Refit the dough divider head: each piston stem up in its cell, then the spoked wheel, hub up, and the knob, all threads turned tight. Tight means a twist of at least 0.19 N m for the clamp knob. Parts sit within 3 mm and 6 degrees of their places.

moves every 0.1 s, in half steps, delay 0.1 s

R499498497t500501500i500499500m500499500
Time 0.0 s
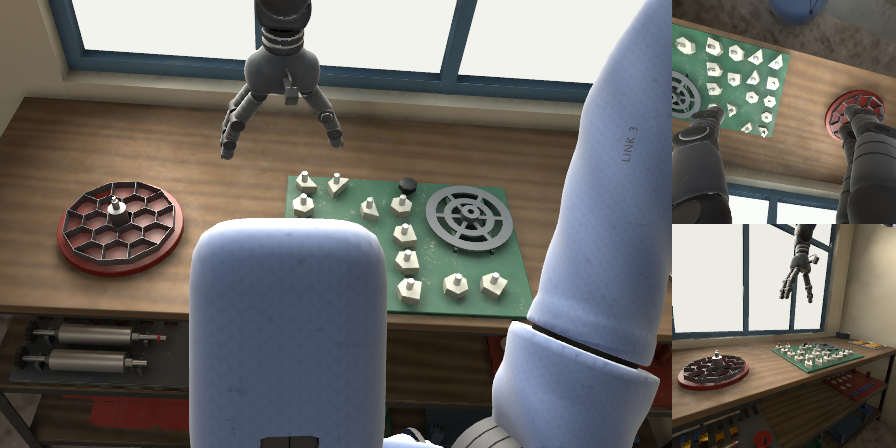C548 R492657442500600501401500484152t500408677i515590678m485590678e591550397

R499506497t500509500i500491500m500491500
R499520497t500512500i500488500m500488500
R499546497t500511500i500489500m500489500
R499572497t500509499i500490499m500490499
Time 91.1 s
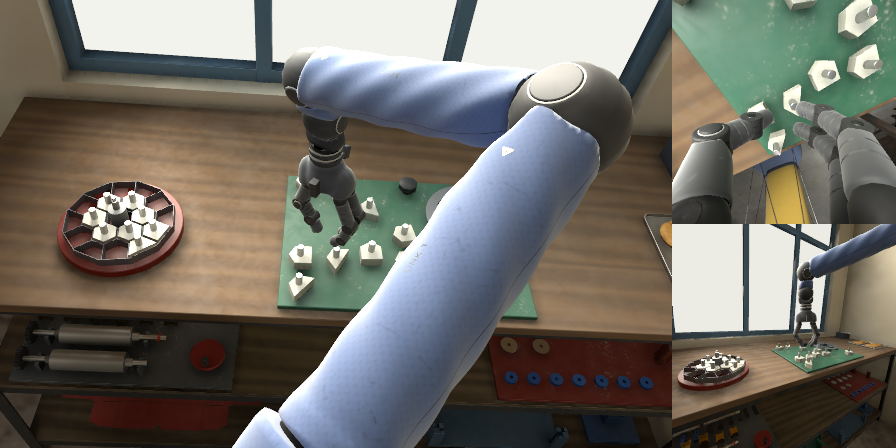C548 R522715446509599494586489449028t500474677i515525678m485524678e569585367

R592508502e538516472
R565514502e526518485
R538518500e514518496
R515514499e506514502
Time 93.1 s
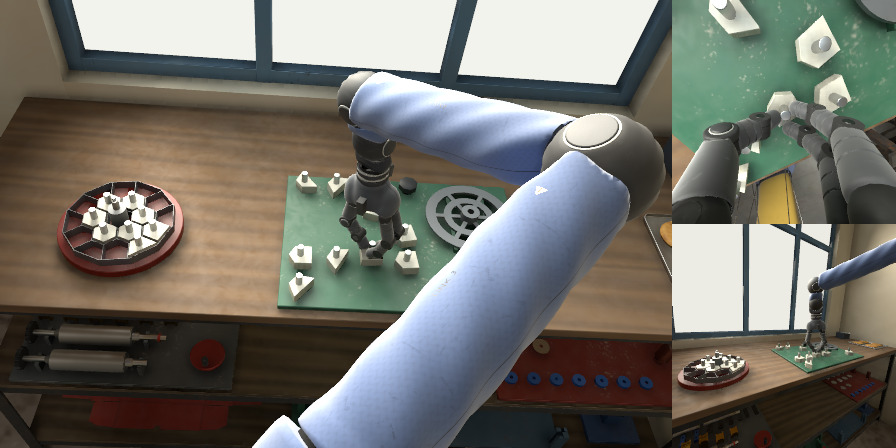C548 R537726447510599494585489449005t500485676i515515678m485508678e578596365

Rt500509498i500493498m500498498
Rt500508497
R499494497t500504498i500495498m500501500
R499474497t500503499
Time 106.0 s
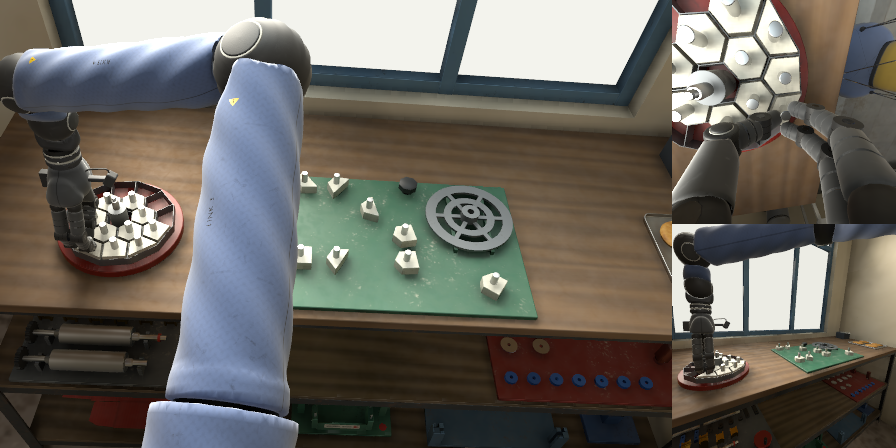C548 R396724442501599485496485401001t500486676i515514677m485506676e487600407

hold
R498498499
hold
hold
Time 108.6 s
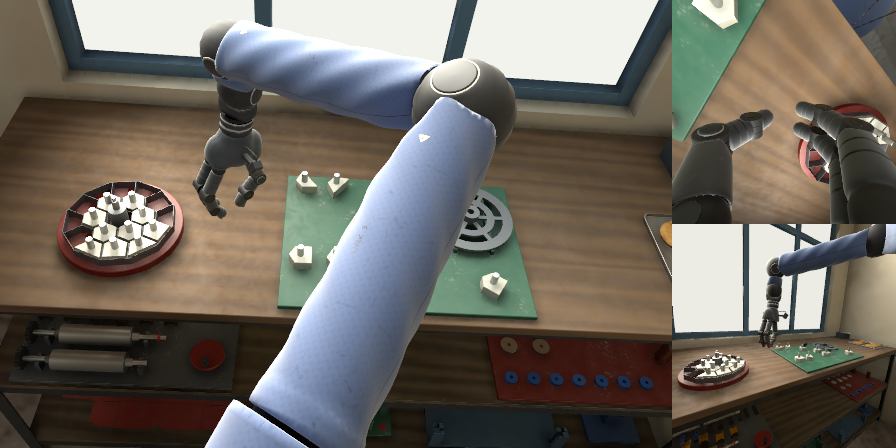C548 R471714462488599492412486454027t500474676i515524678m485524678e550599388

R624498531501554496500e569522463
R622496533501554496500e562522465
R620496532501554496500e555520467
R622498533501552498500e550522470
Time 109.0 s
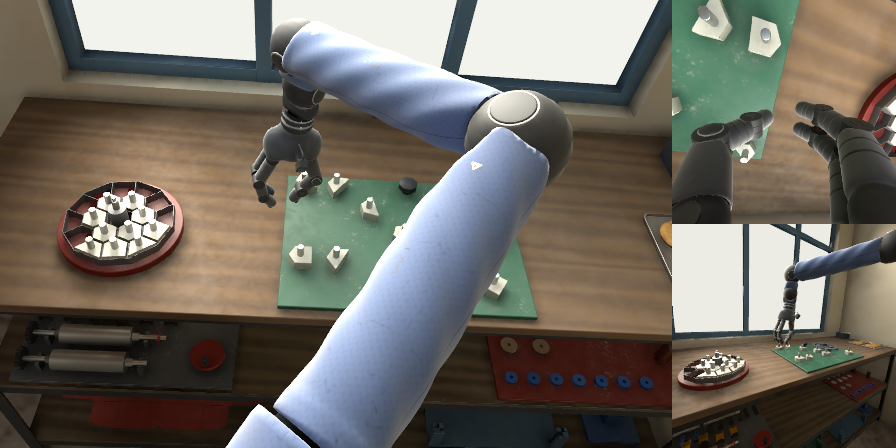C548 R498714470487599498401487491027t500474676i515524678m485524678e564603380

R624500533501550498500e542522474
R624500533501548498500e537522476
R618500531501546496500e529520482
R608504528501540496500e521520488
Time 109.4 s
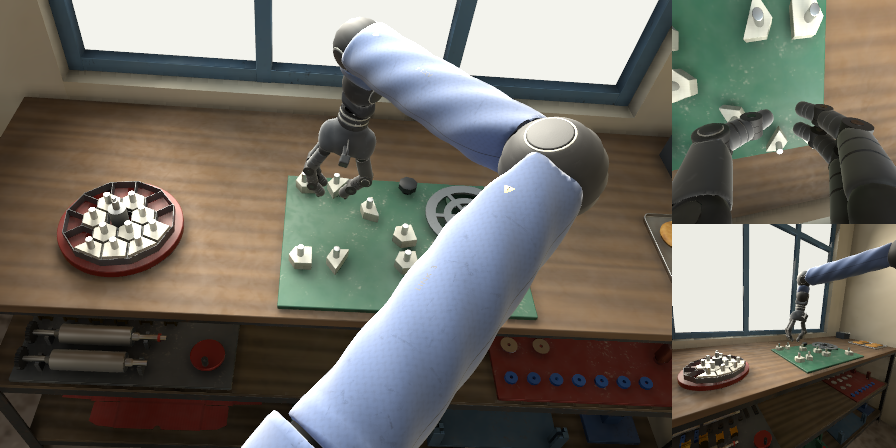C548 R524715477488599502404488526027t500474676i515524678m485524678e572607374

R591508523501532496500e512520495
R566516517501524498500
R539518510501514498500
R514514502501506498500
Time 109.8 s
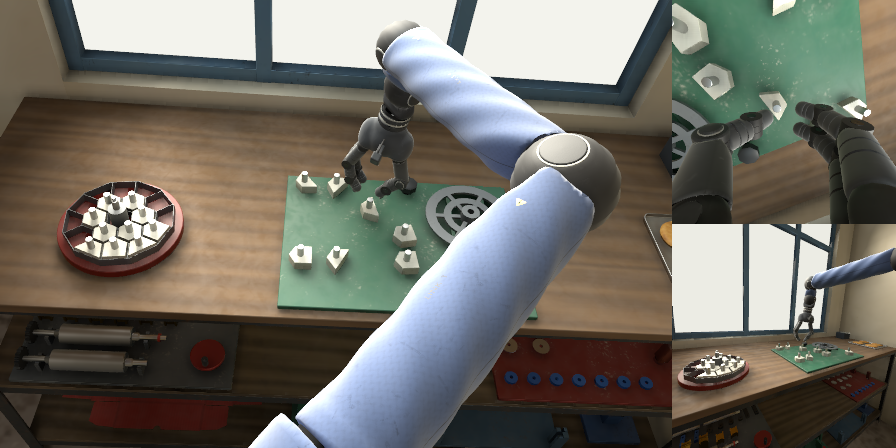C548 R539719481489599504411488543027t500474676i515524678m485524678e575610373

R502502501
R496494499503500499500
hold
hold
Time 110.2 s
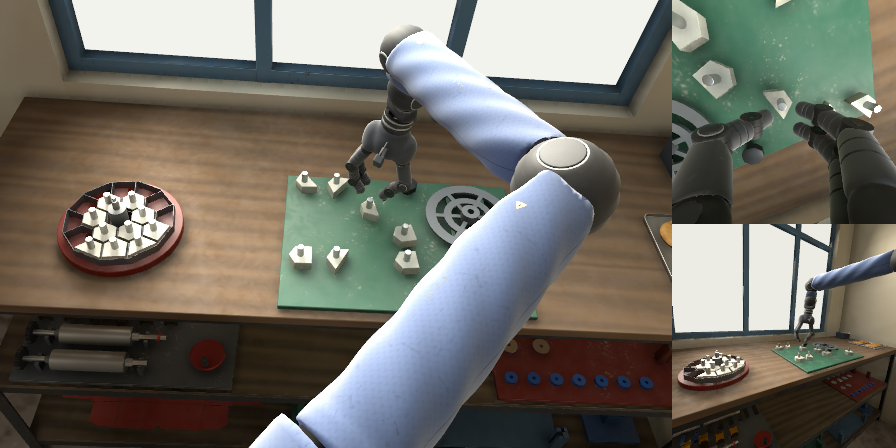C548 R540719481489599505411489544027t500474676i515524678m485524678e576611372

R499510497t500504500i500496500m500497500
R497522495501500498500m500496500
R497528495t500504500i500496500
R497524497t500504500i500496500m500496500
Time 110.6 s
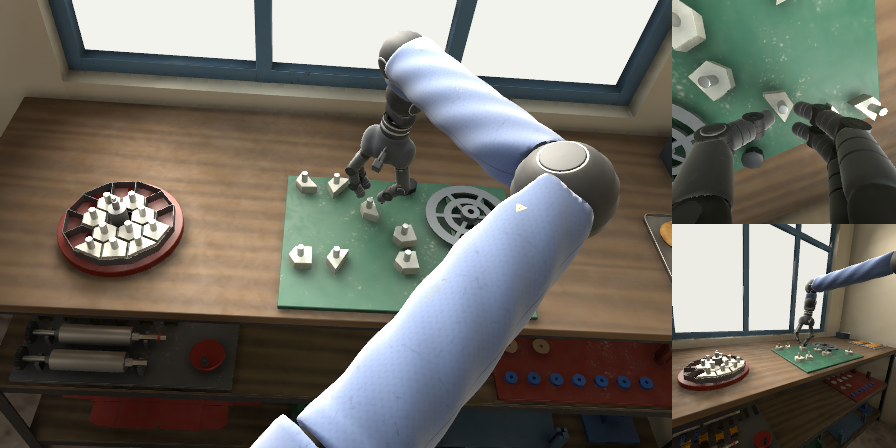C548 R540723481490599505411489544021t500478676i515521678m485521678e576613373

R499518497t500504500i500496500m500496500
R499510497t500504500i500496500
Rt500504500i500496500m500496500
Rt500504500i500496500m500496500
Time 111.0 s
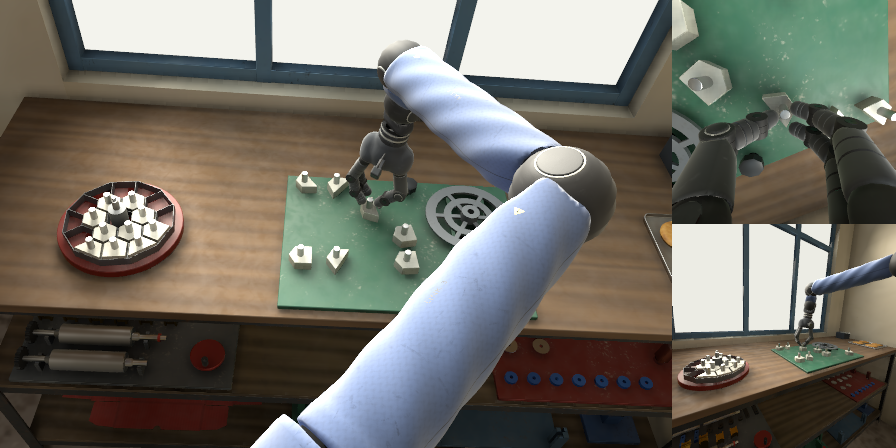C548 R540726481490599505411489544012t500482676i515516678m485517678e576615373

Rt500504500i500496500
Rt500504500i500495500m500496500
Rt500499500i500501500m500496500
Ri500501500
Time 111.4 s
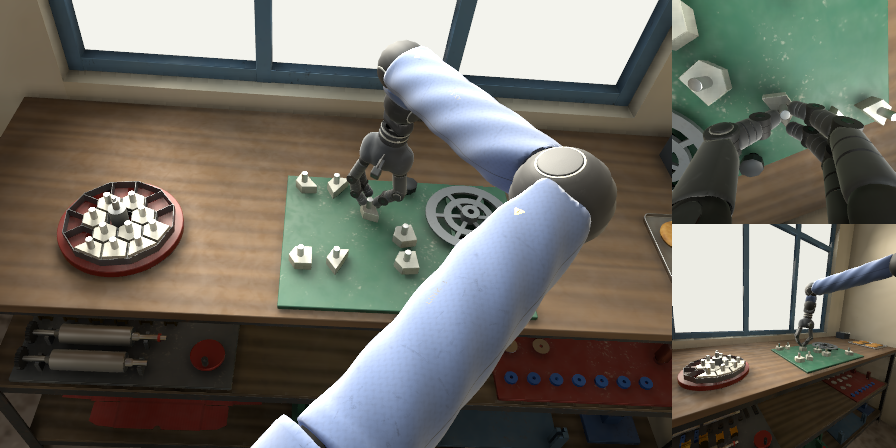C548 R540726481490599505411489544007t500485677i515515679m485513678e576614373

Rm500496500
Rm500496501
Rm500496501
R499492497t500503499i500497499m500500499
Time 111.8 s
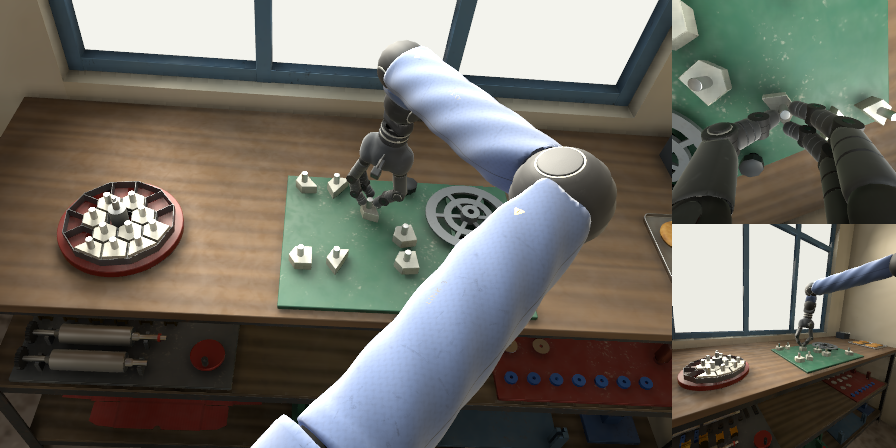C548 R540726481490599505411489544007t500483677i515516679m485509679e576614373

R499476497t500506498i500494498m500498498
R492456498t500509497i500492497m500496497
R470436495500502500500e489470503
R442428490500504500500e484466505
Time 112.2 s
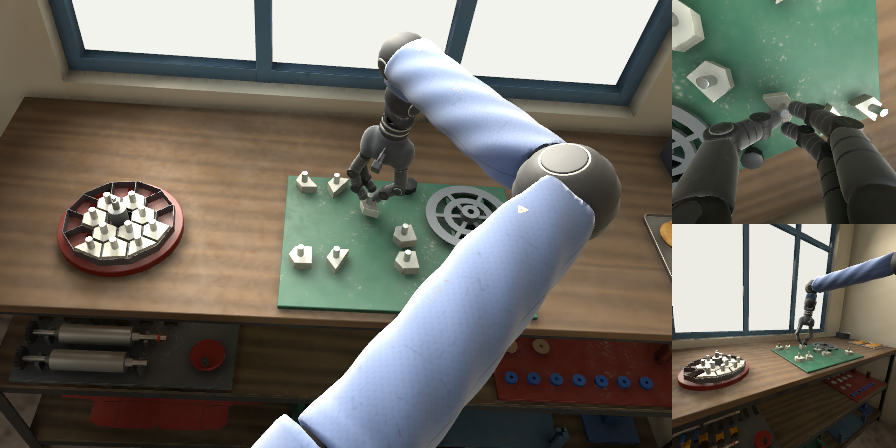C548 R538719480490599505411489544001t500486676i515515678m485505676e576611372

R409442488500504500500i500492497m500499500e474474517
R385468484498506499500e469490524
R373484483498506499500e465500531
R373492483500506500500e456484532
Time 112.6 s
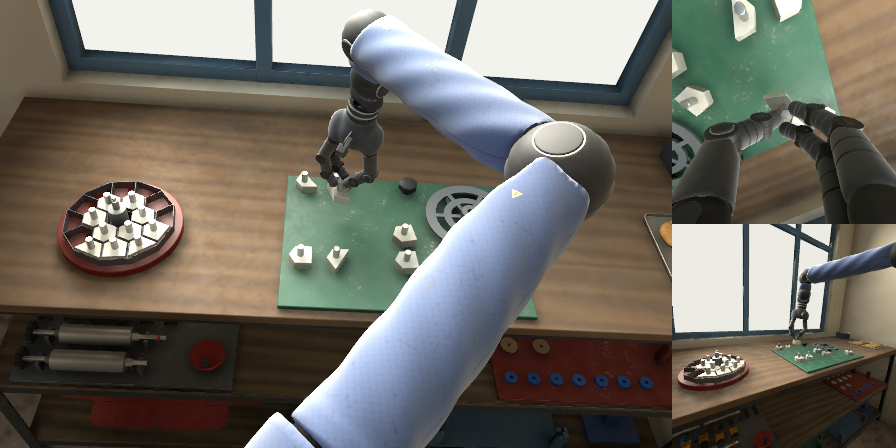C548 R516711478491599505413489548000t500487676i515515678m485504676e571606375

R373496483500506500500e450474532
R374494481500506500500e447482535
R372496480499506502500e448500538
R373498483499506502500e445504539
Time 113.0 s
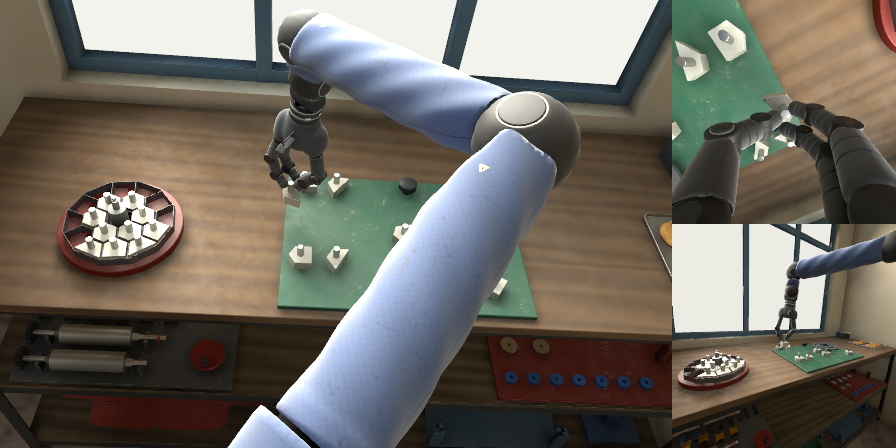C548 R490711475491599506415489552000t500487676i515515678m485504676e560601382

R373498483499506502500
R373498483499506502500
R373498483500506500500e434510542
R373496483500506500500e428504540
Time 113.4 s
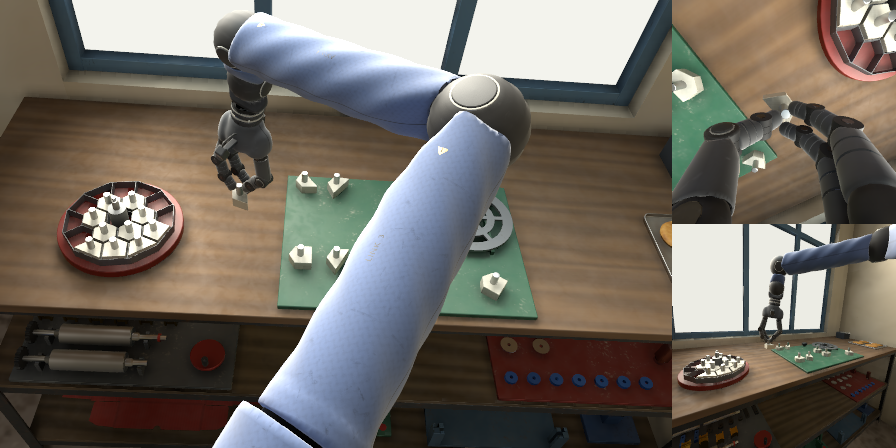C548 R464711471491599506418489556000t500487676i515515678m485504676e547602391

R371498482499506502500e425504539
R378502482499506502500
R392508484500504500500
R408514485502504501500
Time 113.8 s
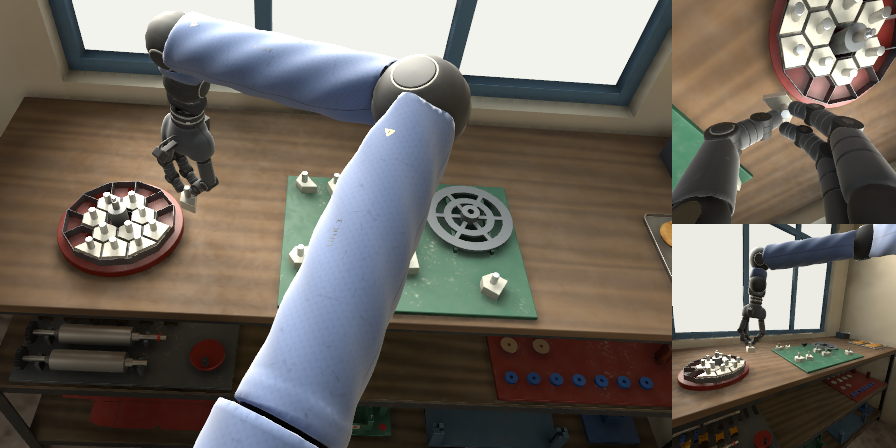C548 R439712468492599506420490559000t500487676i515515678m485504676e531603398

R442524490
R475530494e481522513
R494522498
hold
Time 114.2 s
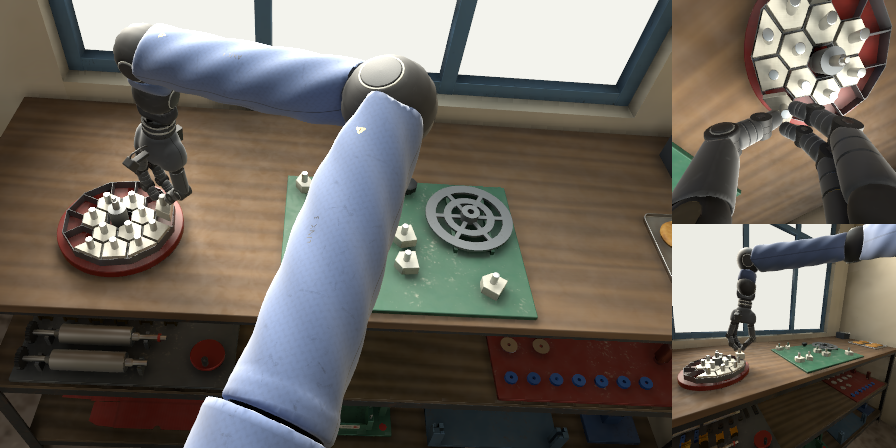C548 R431718467491599507421489560000t500487676i515515678m485504676e526606401

hold
R499496497500500500500
hold
R498496499
R497496497500496500500
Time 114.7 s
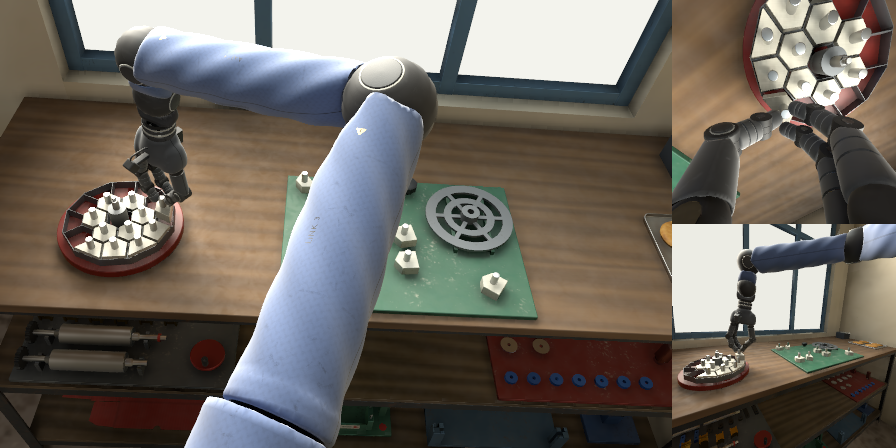C548 R431718467491599507421489560000t500487676i515515678m485504676e526606401

R497498495500486500500
R497502495502486501500
R497504497502492501500
R499508497
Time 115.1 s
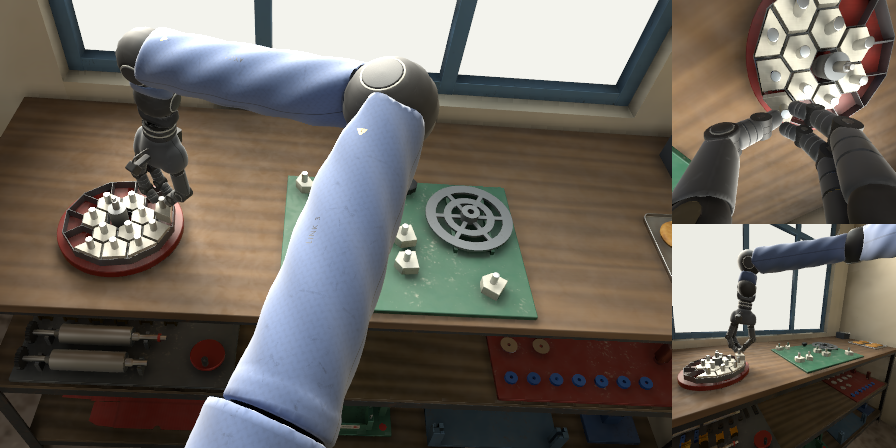C548 R431719467490599507417488554000t500487676i515515678m485504676e527606401

R499508497
R499510497
R497508497
R498508499
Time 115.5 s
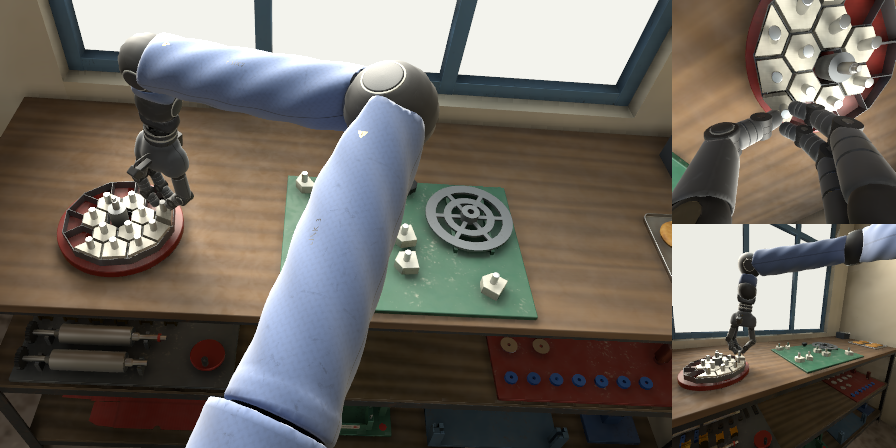C548 R431721467490599507416488554000t500487676i515515678m485504676e527608401

R498508499
R499510497
R497508497
R499504497
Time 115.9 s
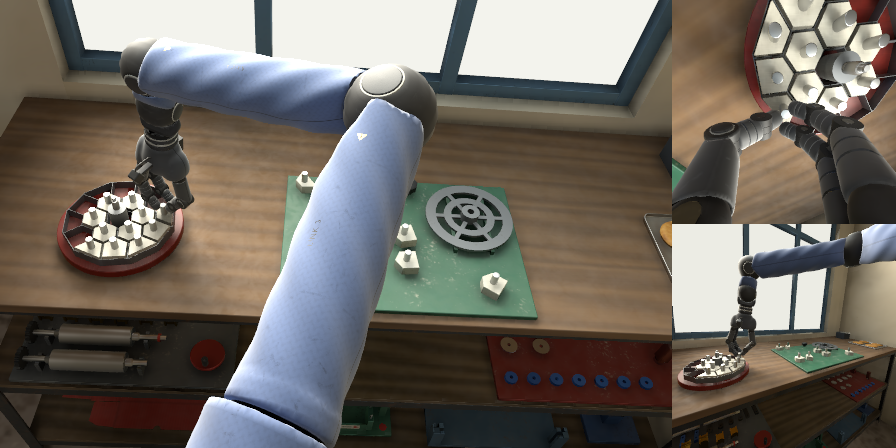C548 R431723467490599507416488554000t500487676i515515678m485504676e527610402

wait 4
Rt500504499i500493498
R498496499t500501500i500497499
Rt500499500i500501500m500501500
R499490497t500498500i500502500m500502500
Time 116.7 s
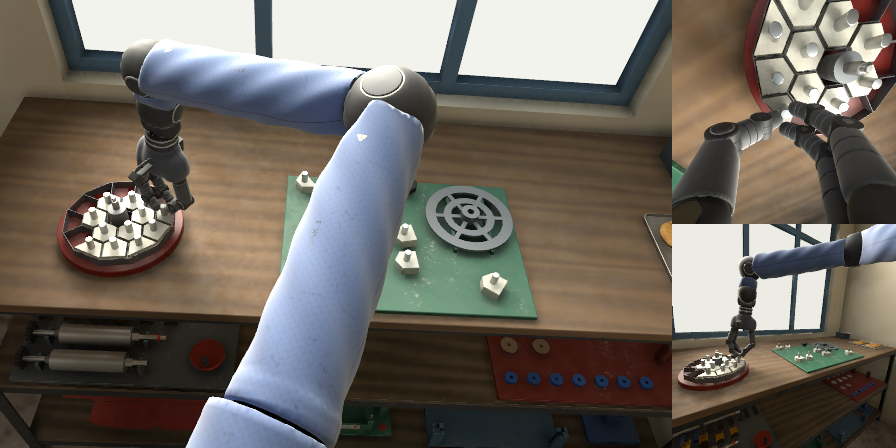C548 R431723467490599507416488554001t500486676i515515678m485504676e527610402

R501468498t500497500i500503500m500504500e499480496
R512448495500502500500t500496499i500504499m500505500
R552450487500506500500t500490500i500509499m500516501
R597468481498510499500i500507500m500516502
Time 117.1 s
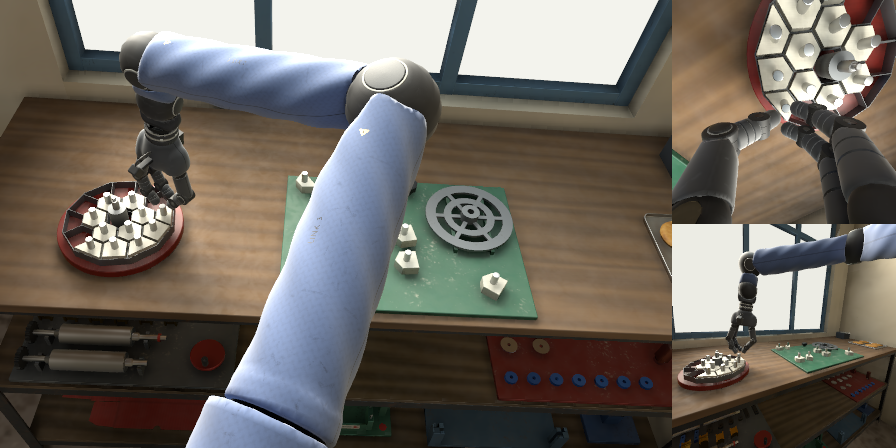C548 R433717466490599507417488555008t500483676i515519678m485508676e532605399

R627484476498514499500t500493501e601496453
R634492476498516499500m500507501e603498447
R632494475500516500500e602504442
R630496474498516499500e599506439
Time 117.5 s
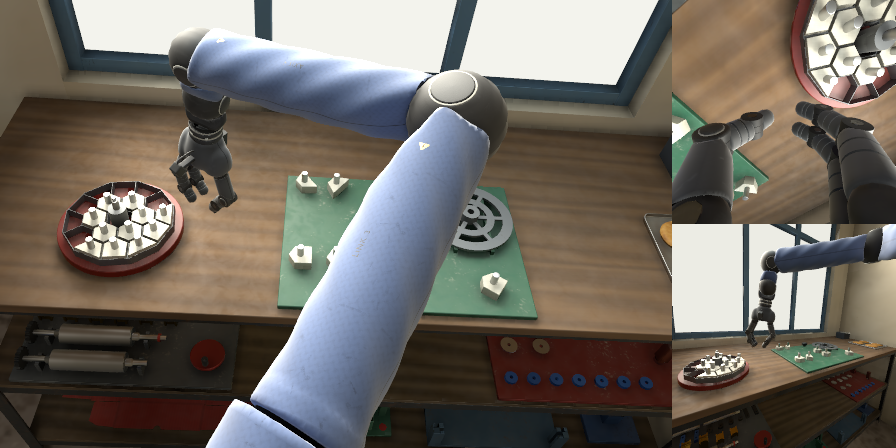C548 R460714462491599508423488563027t500475676i515524678m485523678e554604387

R630498474498518499500e594510438
R632498475499518497500e588510436
R634498474499518497500e585512433
R632496475499518497500e581512431
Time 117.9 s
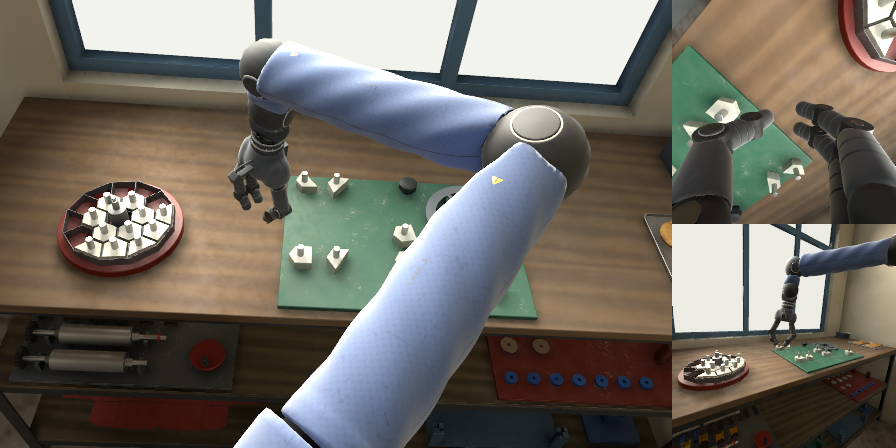C548 R488714457492599509432488572027t500475677i515525678m485524678e573605373

R632498475498518499500e575512430
R632498475498518499500e572512426
R632498475501518498500e568516425
R632496475501518498500e561514427
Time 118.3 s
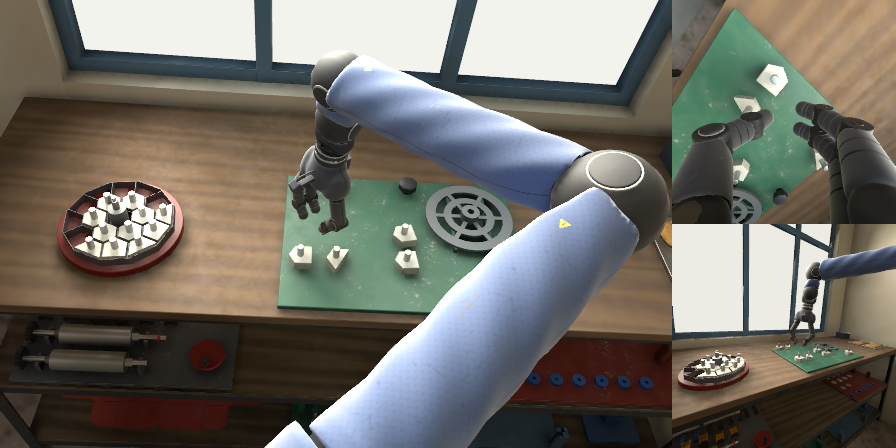C548 R516714452492599509442488580027t500475677i515525678m485524678e589607357

R632498475499516497500
R629500476499516497500
R619504477501514498500
R603508479500512500500e536518446
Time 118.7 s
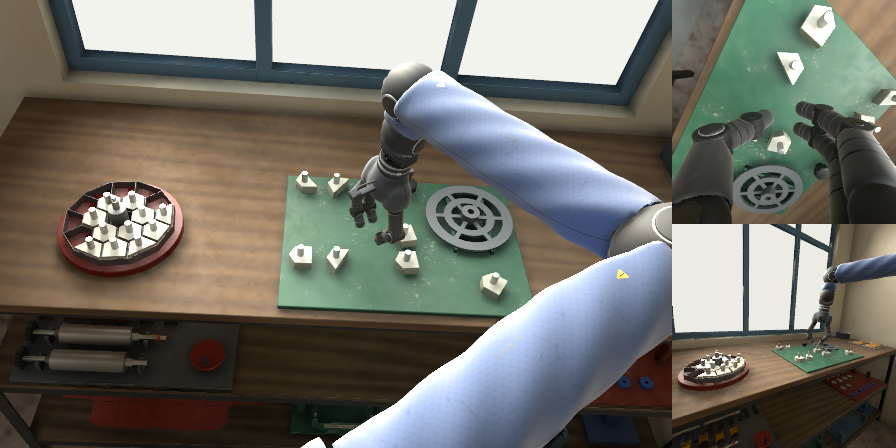C548 R544714447494599510452489587027t500475677i515525678m485524678e600612342

R574516486499508497500
R543520491499506497500
R516516497
hold
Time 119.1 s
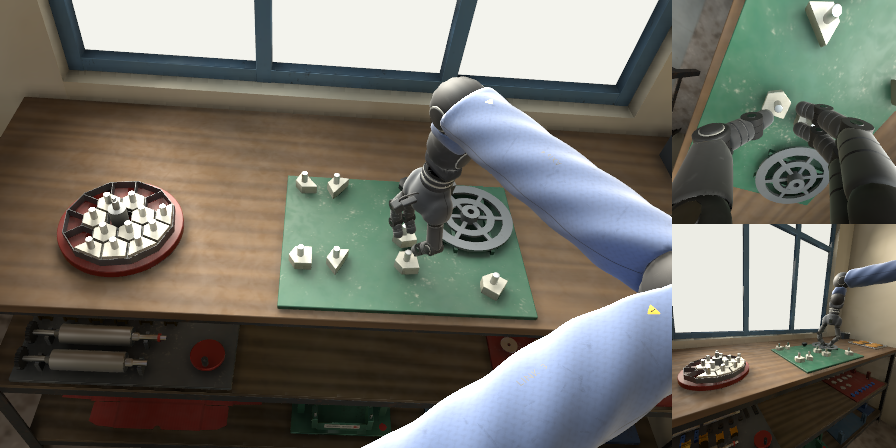C548 R558718444495599509457489589027t500475677i515525678m485524678e603614337

hold
R497496497
R497498497t500504500i500495500m500496500
R499508496t500505500
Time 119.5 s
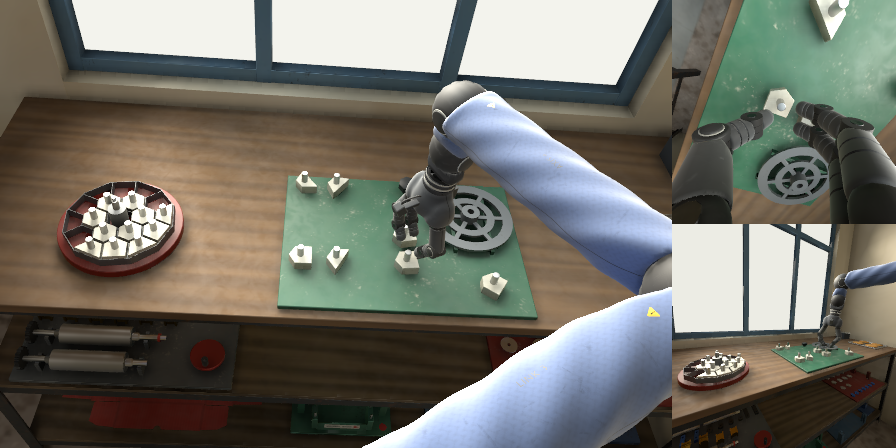C548 R559719444495599509456489589027t500475677i515525678m485524678e604614337

R499520496503500499500t500505500i500495500m500496500
R499528496t500505500i500495500m500496500
R497526497t500505500i500495500m500496500
R497518497t500505500i500495500m500496500
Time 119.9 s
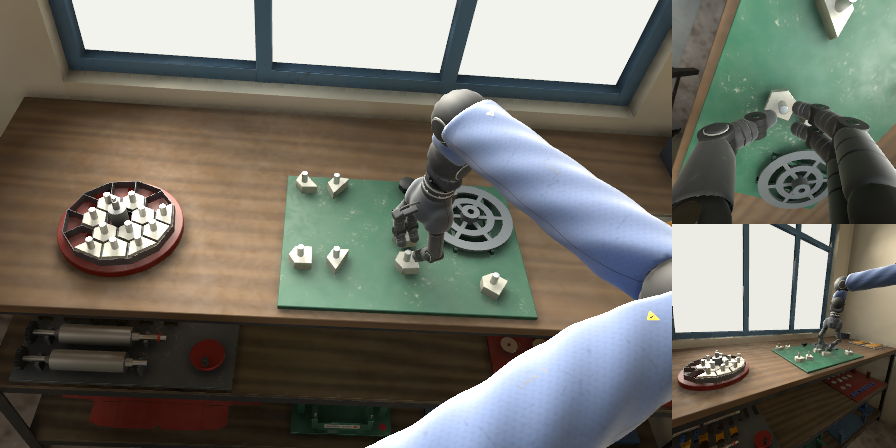C548 R559724444495599510456489589016t500481677i515519678m485519678e604617337

R497508497t500505500i500494500m500496500
Rt500505500i500494500m500496500
Rt500499500i500499500m500496500
R498498499t500499500m500496500
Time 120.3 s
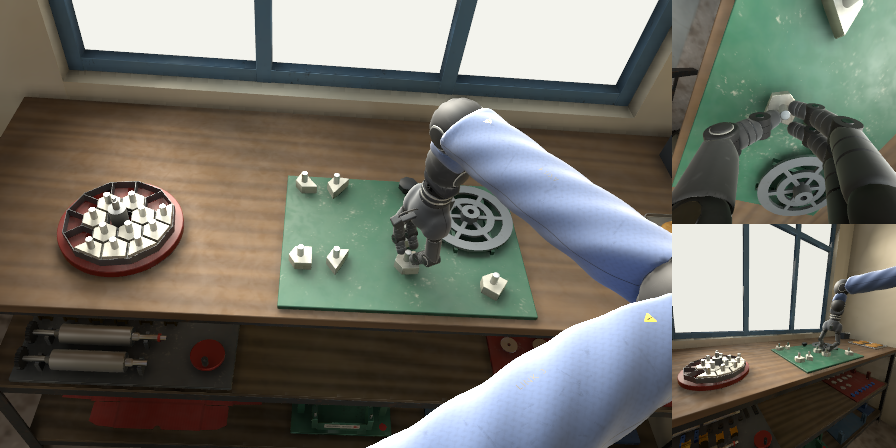C548 R559726443495599510456489589007t500485677i515515679m485515678e604617337

Rm500496501
Rm500496500
Rm500495500
Rt500503499i500497499m500499499
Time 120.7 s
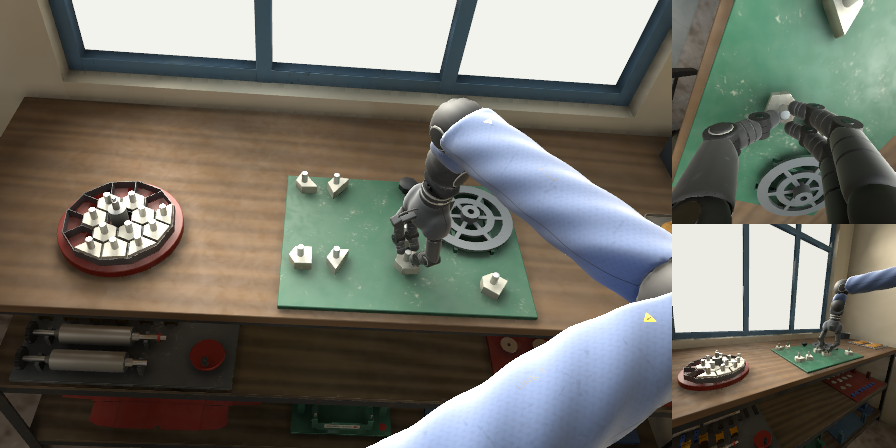C548 R559726443495599510456489589006t500484677i515515679m485510678e604617337

Rt500506498i500494498m500498499
Rt500508497i500492497m500497498
R499492497t500508497
R497474497i500492497m500496498
